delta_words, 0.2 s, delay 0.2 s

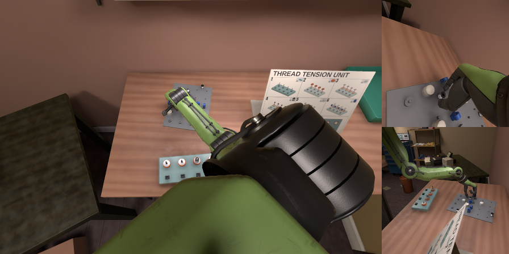R -83 752 523, 15 98 9, -53 0 85, 15, tips 15 26 124, 15 68 126, 7 44 74, -10 40 66. Base. Head -40 62. Camera 785, 0 88 47, 100 0 0

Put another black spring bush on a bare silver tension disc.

R right 2 down 8 away 1 tipaway 0 close 1t500500500i500500500m500500500r500500500 B500500500 E500500
